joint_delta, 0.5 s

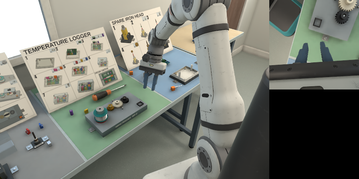R joints 6 27 105 15 64 32, 523 4 88, -23 25 -94, 72 69 1, 30. Torso joints 412. Camera -158 328 644, 75 -28 -60, -36 -93 -1

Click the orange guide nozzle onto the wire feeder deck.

R488507479381504256500
